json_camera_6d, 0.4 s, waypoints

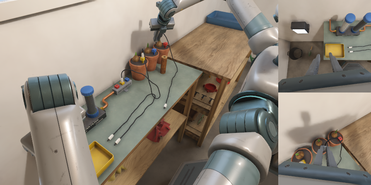R 108 -334 1085, -11 27 96, 98 -13 15, 13. L -217 167 485, -27 62 74, 50 -56 66, 39. Base. Camera 691, 0 -76 -65
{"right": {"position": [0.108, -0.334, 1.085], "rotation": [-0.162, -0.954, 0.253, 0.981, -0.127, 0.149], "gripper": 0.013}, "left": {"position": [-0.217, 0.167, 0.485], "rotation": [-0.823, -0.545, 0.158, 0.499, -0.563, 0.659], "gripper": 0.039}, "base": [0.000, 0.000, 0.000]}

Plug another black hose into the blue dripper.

{"right": {"position": [0.104, -0.341, 1.094], "rotation": [-0.164, -0.958, 0.237, 0.979, -0.130, 0.154], "gripper": 0.000}, "left": {"position": [-0.217, 0.167, 0.485], "rotation": [-0.823, -0.545, 0.158, 0.499, -0.563, 0.658], "gripper": 0.039}, "base": [0.000, 0.000, 0.000]}
